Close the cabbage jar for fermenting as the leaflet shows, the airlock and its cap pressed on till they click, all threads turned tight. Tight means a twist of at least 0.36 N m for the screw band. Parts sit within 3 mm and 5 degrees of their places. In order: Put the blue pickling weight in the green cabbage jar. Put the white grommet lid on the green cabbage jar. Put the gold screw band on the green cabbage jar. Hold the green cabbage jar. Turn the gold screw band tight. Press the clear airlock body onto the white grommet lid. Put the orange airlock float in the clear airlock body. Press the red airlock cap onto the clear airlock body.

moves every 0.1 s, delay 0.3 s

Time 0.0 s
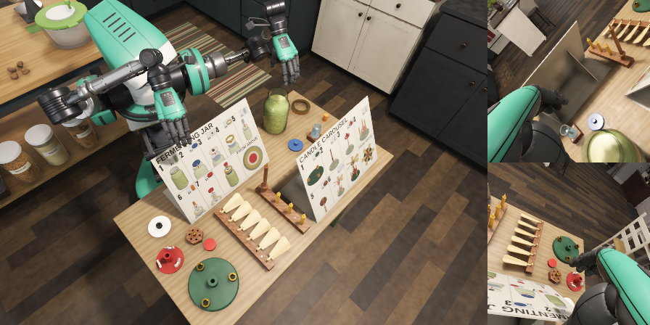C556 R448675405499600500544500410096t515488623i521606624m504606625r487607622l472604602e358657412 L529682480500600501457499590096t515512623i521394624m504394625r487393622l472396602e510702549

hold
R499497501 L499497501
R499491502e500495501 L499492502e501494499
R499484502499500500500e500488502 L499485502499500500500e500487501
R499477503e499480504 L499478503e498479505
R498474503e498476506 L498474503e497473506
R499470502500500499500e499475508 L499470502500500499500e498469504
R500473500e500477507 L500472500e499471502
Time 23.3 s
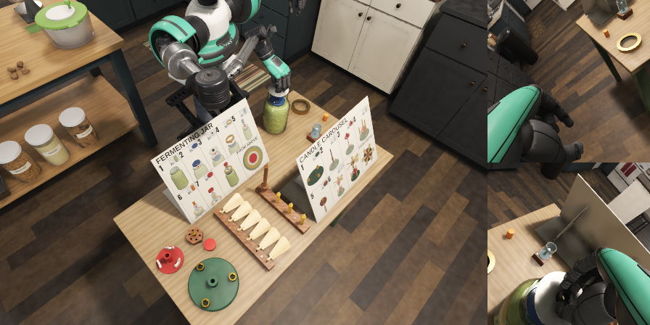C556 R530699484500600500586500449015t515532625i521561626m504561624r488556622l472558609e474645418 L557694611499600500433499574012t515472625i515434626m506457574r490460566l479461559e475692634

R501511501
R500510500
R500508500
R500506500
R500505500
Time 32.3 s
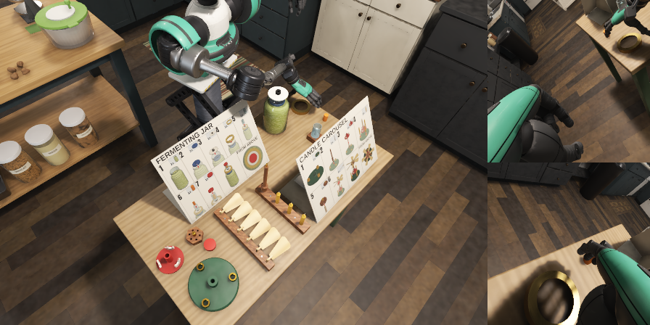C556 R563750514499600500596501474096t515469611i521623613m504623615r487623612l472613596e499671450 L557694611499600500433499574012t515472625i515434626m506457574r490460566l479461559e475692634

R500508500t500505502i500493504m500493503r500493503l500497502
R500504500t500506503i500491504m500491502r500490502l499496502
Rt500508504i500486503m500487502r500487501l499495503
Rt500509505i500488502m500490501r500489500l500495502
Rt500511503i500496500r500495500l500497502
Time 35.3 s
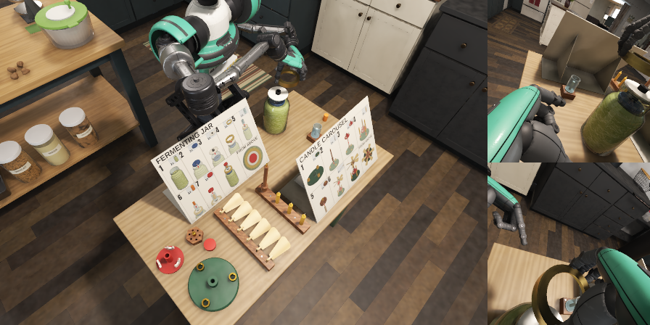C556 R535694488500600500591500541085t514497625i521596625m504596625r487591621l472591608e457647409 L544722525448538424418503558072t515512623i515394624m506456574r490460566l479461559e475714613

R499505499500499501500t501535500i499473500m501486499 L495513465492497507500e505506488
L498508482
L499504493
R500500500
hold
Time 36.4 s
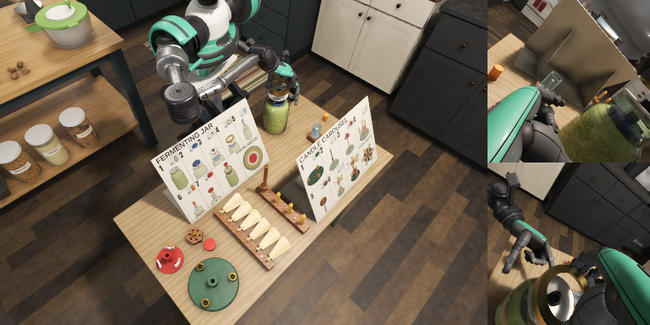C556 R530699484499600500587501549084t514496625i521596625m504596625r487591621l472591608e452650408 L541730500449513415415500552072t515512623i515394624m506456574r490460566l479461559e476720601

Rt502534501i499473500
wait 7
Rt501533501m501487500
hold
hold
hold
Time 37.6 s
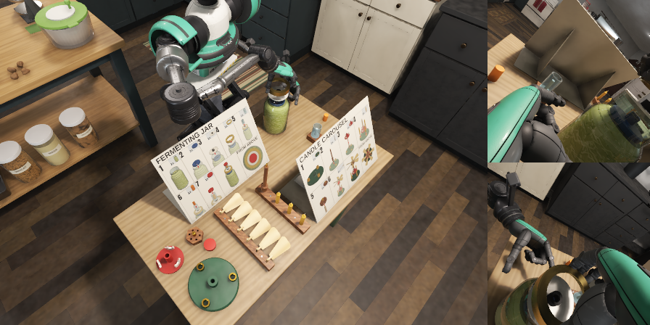C556 R530699484499600500587501549085t515496625i521596625m504596625r487590621l472591608e452650408 L541730501449513415415500552072t515512623i515394624m506456574r490460566l479461559e476720602

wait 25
Rt501532501i499472500m500486500
hold
hold
hold
hold
hold
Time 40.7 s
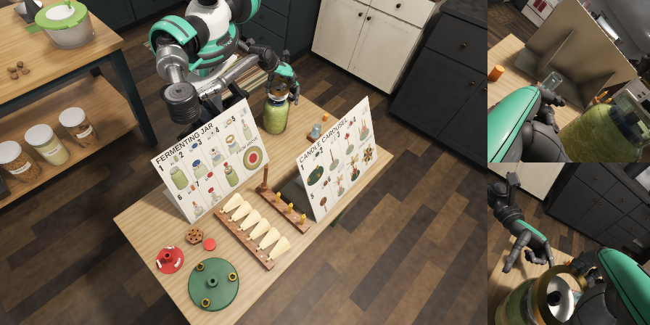C556 R530699484499600500587501549084t514495625i521595626m504595626r487590621l472591608e452650408 L541730501449513415415500552072t515512623i515394624m506456574r490460566l479461559e476720602

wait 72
Lt500504499i501495498m499499506r500500502
Lt500512494i503486493m498485526r499500515l501501507
Lt500518489i505480488m498450540r496473543l498491532
Lt501518487i505483488m498429529r494432543l494455544
Lt499512490i503490491m500435507r497415520l489420519
Lt500506494i501495494r501438495l491428493
Lt499503497m500482493l497462482
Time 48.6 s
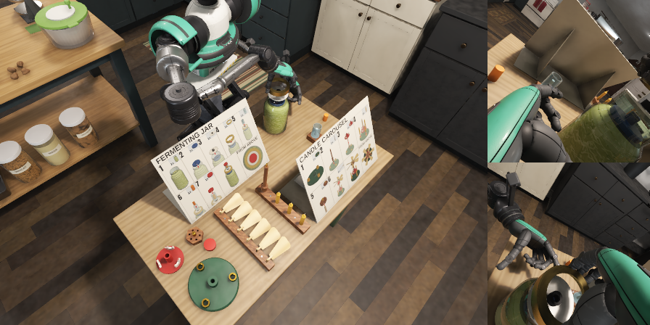C556 R530699484499600500587501549084t514495625i521595626m504595626r487590621l472591608e452650408 L541730501449513415415500552096t515530613i520376613m504411616r487433611l476450595e476720602

Lt498501499m500492496r501492494l501488489
L498500499t500500499l501495494
R501501501500500498500 L495500492r500498499
R502504502500500497500 L491501484e503500501
R502508501 L487502477e506501503
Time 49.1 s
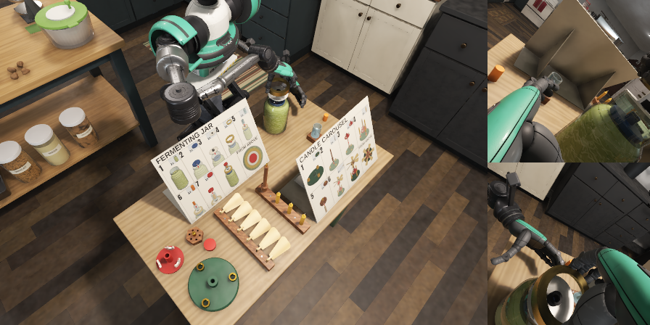C556 R530699484499600500587501549084t514495625i521595626m504595626r487590621l472591608e452650408 L541730501449513415414500552096t514536607i521371607m504370609r487370605l469377586e476720602

R502511501 L485504474e504502498
R501513500 L486504475e500504492
R500513500 L488502479
R499512500 L491501486
R500509500 L495500492
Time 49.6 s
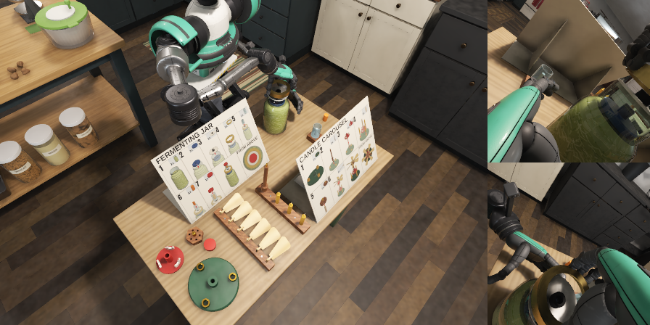C556 R531703484502600500587498549084t514495625i521595626m504595626r487590621l472591608e453652408 L535731490449513415415500552096t515536606i521371607m504370608r487369604l469375584e477721600

R500507500 L498500497
R500506500 L500500499
R500504500
R500503500t502534501m501489499
R501503500499500500500
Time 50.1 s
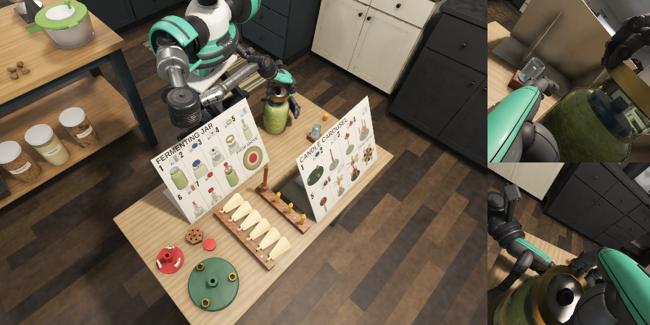C556 R531707484502600500587498549084t515495625i521594626m504594626r487590621l472591608e453654408 L532732485449513415414500552096t515536606i521371607m504370608r487369604l469375584e477722598

hold
R500502500
Lt500497503i500503503m500503503r500504503l502503504
Lt500491508i500509508m500509508r500510508l503508509
Lt500489509i500511509m500512509r500513510l502511511
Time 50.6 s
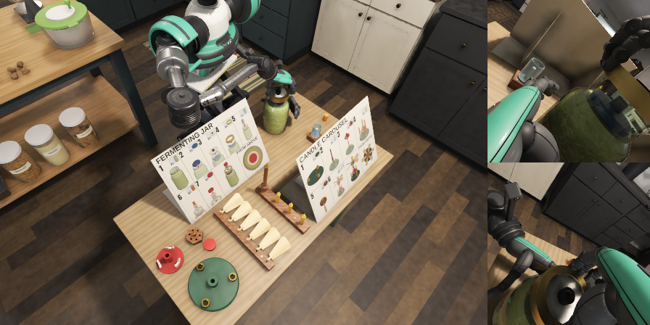C556 R531708484503600500587497549084t515494624i521594626m504594626r487590621l472591608e453655408 L532732485449513415414500552096t515536606i521371607m504370608r487369604l469375584e477722598

Lt500491507i500512509m500513509r500512509l501511510
Lt500493505i500512508m500512508r500512508l500511509
Lt500495503i500512507m500511507r500512507l501510508
Lt500496502i500512506m500512504r500512504l501510506
Lt500496502i500512504m500512502r500512502l501509505
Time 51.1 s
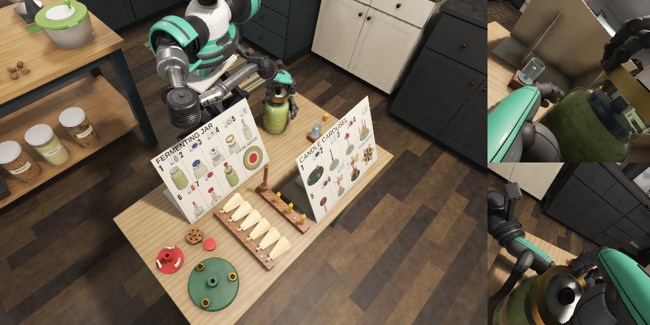C556 R531708484503600500587497549084t515495625i521594626m504594626r487590621l472591608e453655408 L532732485449513415414500552096t515525616i521384618m504384619r487383616l471388597e477722598

Lt500493504i500499500m500504501r500506501
L499500500500500500500t500492504m500497500r500500501l500503502
Lt500491504
Lt500493502i500507502m500506501r500502501l500499499
Lt501481503i500516504m500511501r500504501
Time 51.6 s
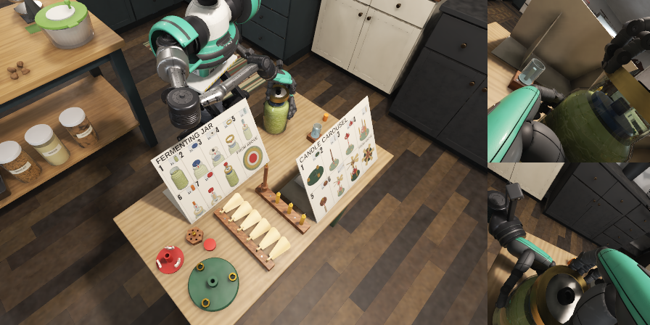C556 R531708484503600500587498549084t515494625i521594626m504594626r487590621l472591608e453655408 L533732485449513415414500552096t515517621i521393624m504396625r487397621l472402605e477722598

Lt501466503i500523505m500515501r501507502
Lt501463503m500514501r501507501
hold
Lt501465503i499521504r500507501
hold
Lm500515501r500508502
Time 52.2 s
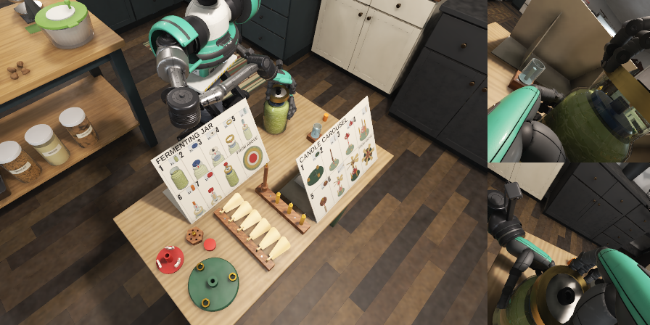C556 R531708484503600500587498549084t515494625i521594626m504594626r487590621l472591608e453655408 L532732486449513415415501552096t515513623i521395624m504395625r488396622l473403606e477722598

R500502500500503501500
R500503500500513501500
R500503500500525501500
R500503500500539501500
R500503500500549501500 Lt500466503r501507501l499498499
R501503500500554501500
R501503500499554501500
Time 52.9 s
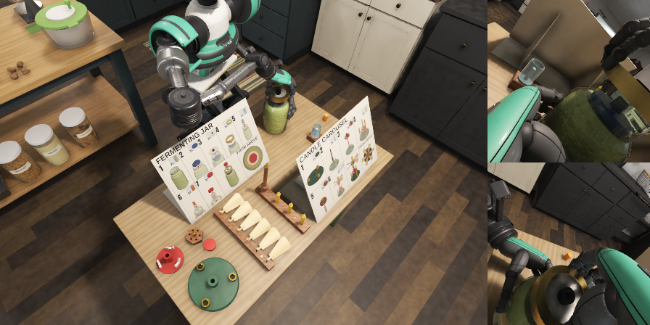C556 R531708484502600499596498528084t514495624i521594626m504594626r487590621l472591608e456655409 L532732486448513415415501552096t515513622i521395624m504395625r487396622l473403606e477722598

R500503500499554501500e555495534
R500502501499554501500e552476538
R500502500499554501500e546461542
R500502500500554501500e537456543
R500502500500555501500t506534502i498474500m501489500e529457543
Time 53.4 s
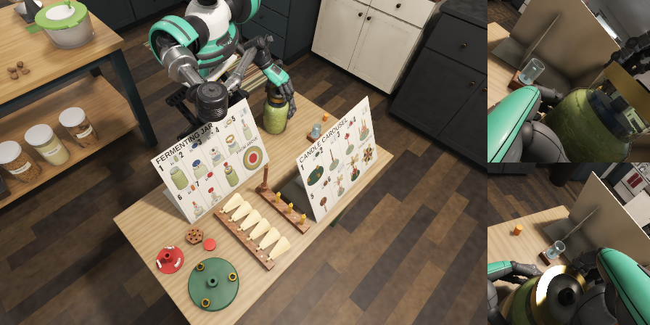C556 R531708484501600499586498448084t513495624i521594626m504594626r487590621l472591608e475656418 L532732486448513415415501552096t515513622i521395624m504395625r487396622l473403606e477722598

R500502500500555501500e521460543 Lt500467503i500522504r500508502
R500502500500554501500e515464540
R500502500501554501500e511480530
R501502500501555500500
R501502500501555500500
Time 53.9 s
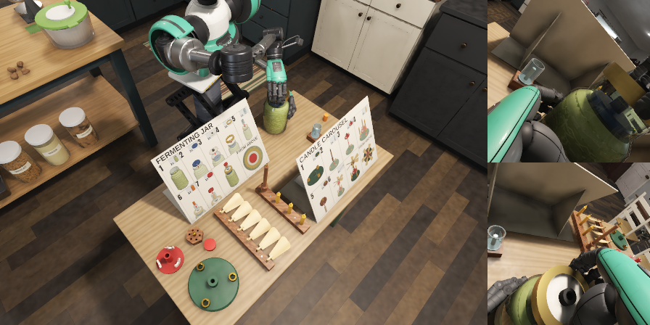C556 R530709483499600498499498400085t513495625i521595626m504594626r487590621l472591608e493632442 L532732486448513415415501552096t515513622i521395624m504395625r487396622l473403606e477722598

R501502500501554500500
R501502500501554500500e500512493
R501502500501554500500
R501502500501554500500 Lt500468503r500507501l499499500
R501502500501554500500
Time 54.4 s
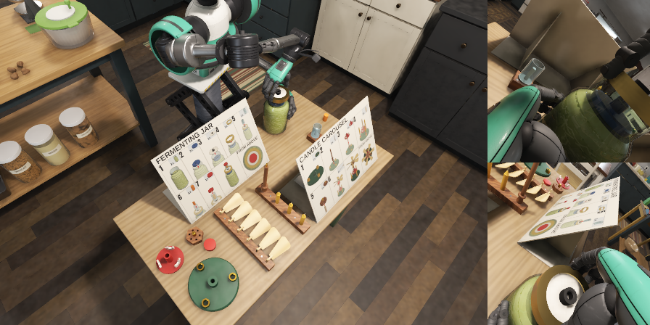C556 R530709484497600500418497442084t514496625i520595626m504595626r487590621l472591608e496635445 L532732486448513415415501552096t515513622i521395624m504395625r487396622l473403606e477722598

R501502500501553500500 Ll500497499
R500502500501545499500
R500502500501533500500t501523502i499480501m501491500
R500502500500518500500t500507501i500494501m500498500
R500502500500507500500t499500500i500501500m500501500r500501500l500501500
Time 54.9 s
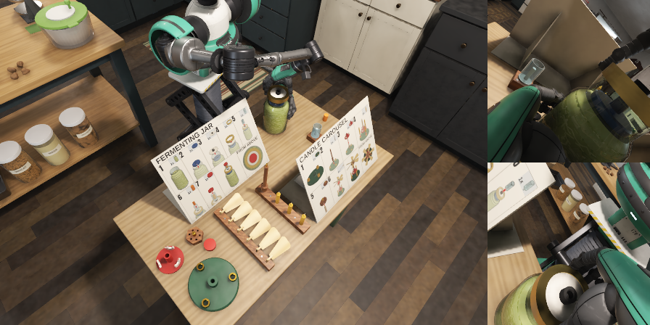C556 R530709484498600502405497530084t516496625i521595626m504595626r487590621l472591608e490638434 L532732486448513415415501552096t515513622i521395624m504395625r487396622l472401605e477722598

Rt500499500i500502500m500502500r500502500l500502499
Rt500499500i499502500m500502500r500503500l500502499 Lt499469503r501508502
Rt500499500i499502500m500502500r500503500l500503499
Rt500495499i500503500m500508500r500508500l500507497
Rt500491496i500509497m500512498r500516499l500511495
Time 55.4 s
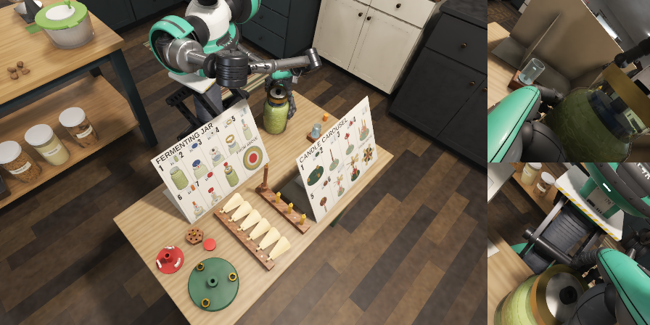C556 R530709484498600502414497551089t515493624i521598625m504596626r487591621l472592608e488638431 L532732486448513415415501552096t515513622i521395624m504395625r487396622l473402605e477722598

Rt500491496r500515498l499515492
Rt500496498
R500499499500497500500t500498499i500505498m500504498r500505498l500506496
R500499499500486500500t500497498i501506497m500505497r500506497l500504497 Lt499470503i499523504r500507501
R500500500500473500500l500504497
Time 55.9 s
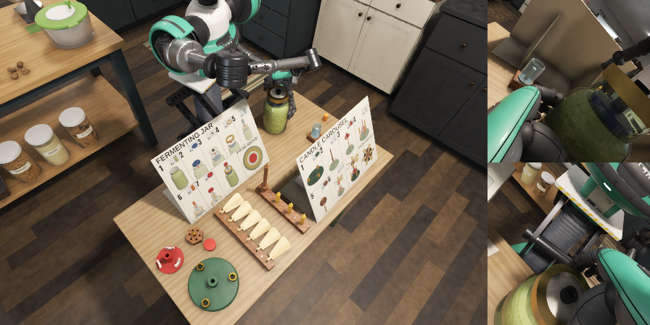C556 R530710484498600502414497551096t515483621i521607623m504609624r487608620l472605602e488638431 L532732486449513415415501552096t515513622i521395624m504395625r488396622l473402605e477722598

R500500501500458500500i500503498
R500500500500447500500
R500500500500442500500
R500500499499441500500
R500499499499441500500e505486516
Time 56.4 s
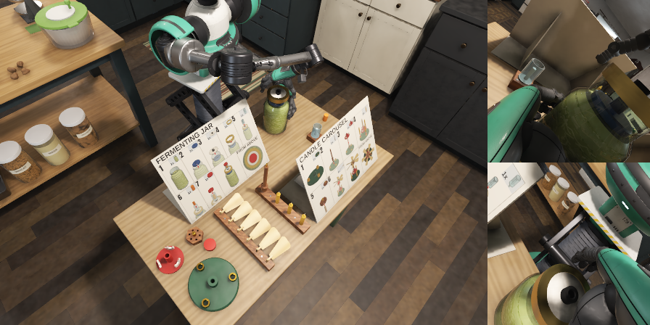C556 R530710484498600502402497518096t515480619i521613620m504614621r487615617l472611597e492639437 L532732486448513415415501552096t515513622i521395624m504395625r487396622l473401605e477722598

R500499499499441500500
R500500499499441500500
R500500500500441499500
R500499500500441499500
R500499500500441500500e483480486
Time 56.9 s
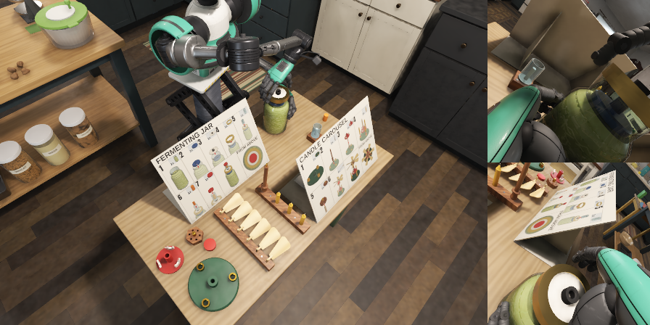C556 R530709483497600500434498425096t515480619i521614619m504614621r487615617l472612597e496635446 L532732486448513415415501552096t515513622i521395624m504395625r487396622l473401605e477722598

R500499499499442500500
R500500500500442500500
R500500500500442500500
R500500500500441500500 Lt499471503m501515501r500508502
R500499500501441499500e454497463
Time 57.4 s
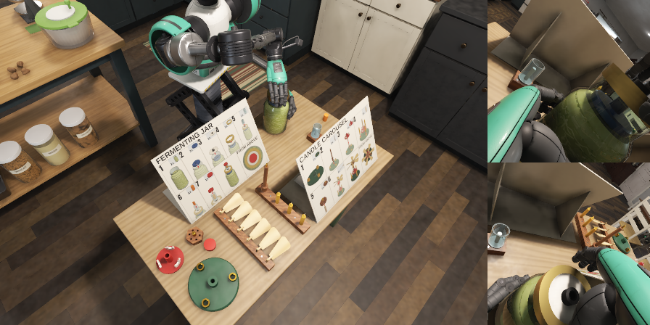C556 R531709483498600498531498405096t515480619i521614619m504614621r487615617l472612597e489626440 L532732486448513415415501552096t515513622i521395624m504395625r487396622l473401605e477722598

R499500500501442500500
R499500499501443500500
R499500499501445500500t500503502i500498502m500497502r500497502l500498501e458502477
R500499499501453500500t500505503i500495503m500495503r500495503l500496503
R501498500502464499500t500507504i500492504m500493504r500492504l500494504e483501493
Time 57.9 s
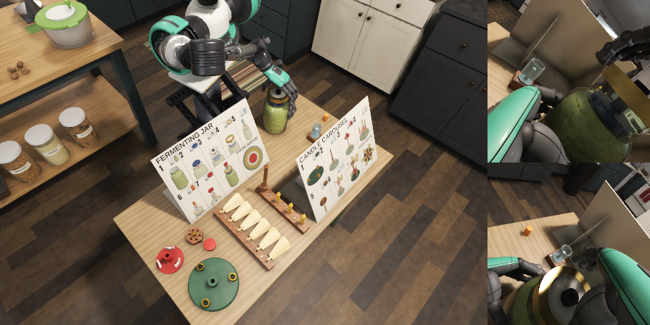C556 R531710484500600497598499478096t515480619i521614619m504614621r487615617l472612597e470623423 L532732486449513415415501552096t515513622i521395624m504395625r487396622l473401605e477722598

R502498500502480499500t500511504i500489504m500489502r500489503l500491506
Rt500511503i500488503m500487501r500488502l500490506
Rt500510502m500488501r500489501
R500500499t499495498i500493500m500494500r500495500l500497501
Rt499497499i500498500m499500500r500495500l501495502 Lt499472503i500524504r501507501
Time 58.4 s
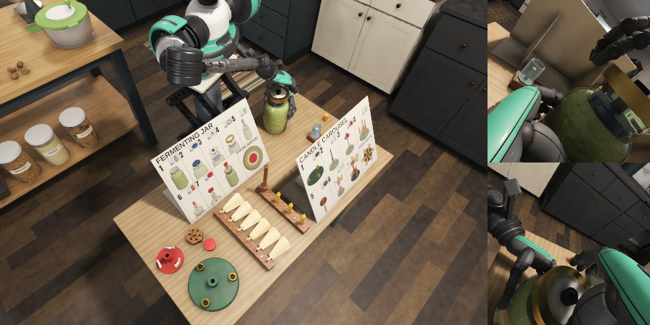C556 R531710485502600499587499549096t515488623i521606624m504606625r487606621l472605602e457624416 L532732486449513415415501552096t515513622i521395624m504395625r487396622l473401605e477722598

Rt500513502i500492501m500498500
Rt501530503i500485502m500493500r500497500
Rt501538503i500480501m500490500r500497500l499501500
Rt501534503
Rt501537502i499475499m500485499r500493500l499496501
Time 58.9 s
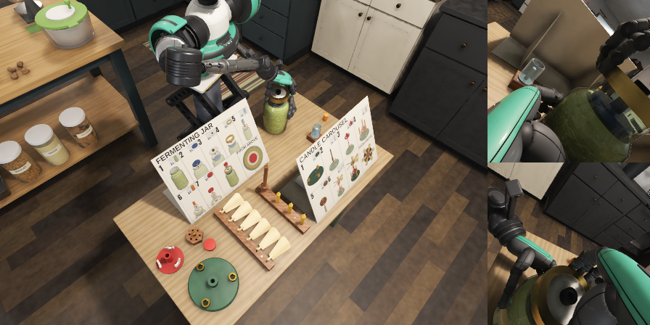C556 R531710484502600500587498549087t515492624i521595625m504595625r487594622l473592608e457624416 L532732486449513415415500552096t515513622i521395624m504395625r488396622l473401605e477722598

Rt501538501i499474499
Rt501539501m501485499
Rr500496500
hold
R501500500500502500500
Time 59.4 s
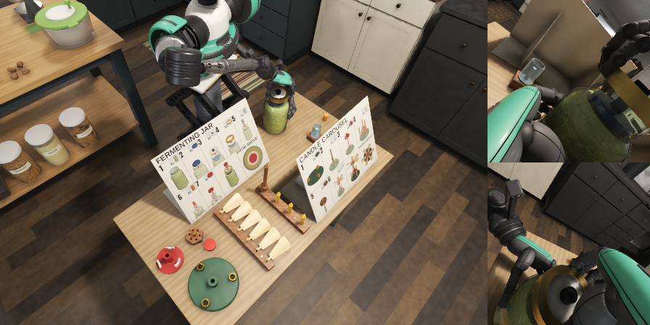C556 R530709484502600499587498549085t515494625i522594626m503594626r487588622l472587609e457624416 L532732486449513415415500552096t515513622i521395624m504395625r488396622l473401605e477722598

R501501500500511500500
R501501500500523500500
R501501499500538500500
R501501499500549500500
R501501499500554500500
R501501499500554499500e546497529
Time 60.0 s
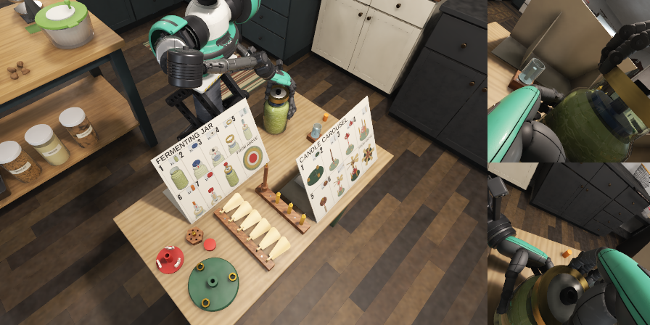C556 R531709484501600499598499522085t515494625i522594626m504594626r487587622l472587609e460626416 L532732486449513415415500552096t515513622i521395624m504395625r488396622l473401605e477722598

R501501499500554499500
R501500500499555500500
R501500500499555500500t503540501i497475499r501496500 Lt500472503i499525504m500516501r500508502
R500500500500554500500
R500500500500554500500e528513528
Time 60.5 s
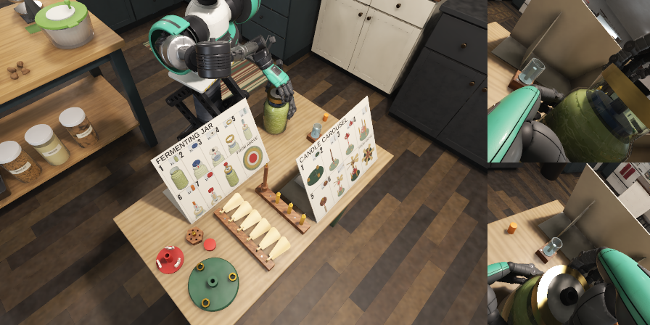C556 R531710484500600498581499442085t514494624i523594626m504594626r487587622l472587609e476626426 L532732486449513415415500552096t515513622i521395624m504395625r488396622l473401605e477722598

R500500500500554500500e523509527
R500500500499554500500e518501527
R500500500500554500500
R500500500500555500500
R500500500500555500500t504539501m502485499
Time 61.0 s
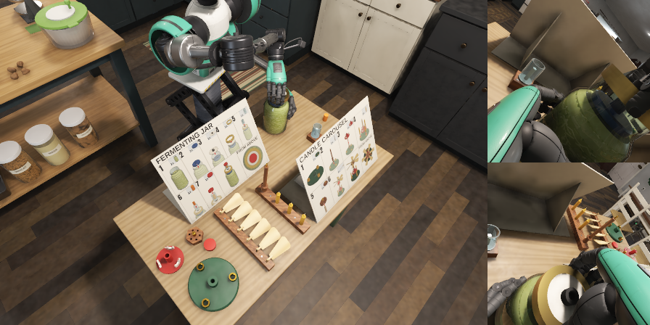C556 R530710483498600498491498400085t514494625i522594625m503594626r487587622l472587609e493631443 L532732486449513415415501552096t515513622i521395624m504395625r487396622l473401605e477722598

R500500501500554500500e504513499
R500500501500552500500
R501500500500545500500
R501500500500536500500
R501500500500527500500t501538501i497473499
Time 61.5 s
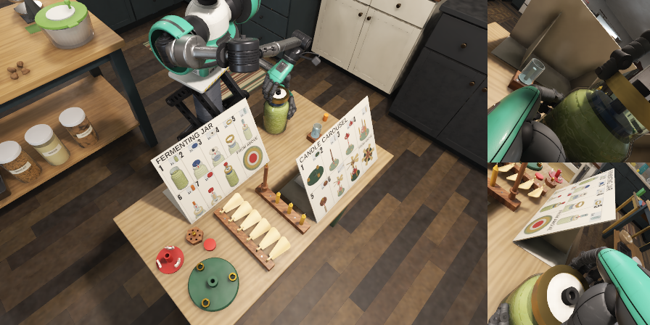C556 R530710484497600500415498448085t516495625i522595625m504594626r487587622l472587609e496637444 L532732486449513415415501552096t515513622i521395624m504395625r487396622l473401605e477722598

R501500500501522500500
R501500500501520500500
R501500500500519500500
R501500500500519500500t499538501r502496500
R501500500500519500500
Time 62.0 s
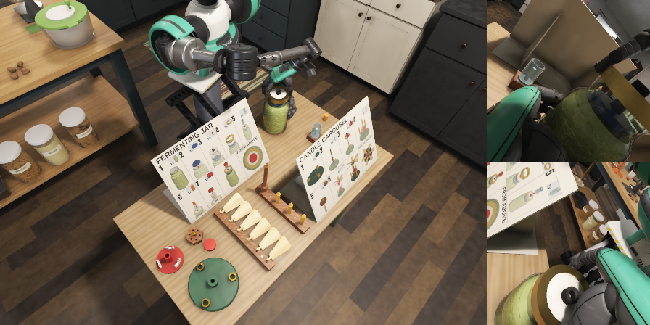C556 R530710484497600502400498494085t517495625i521595625m504594626r487587622l472587609e494640439 L532732486449513415414501552096t515513622i521395624m504395625r487396622l473401605e477722598

R501500500500519500500
R501500500500519500500 Li499526504r500507501
R501500500500520500500
R501500501500519500500
R501500501500515500500t505537502r501496500
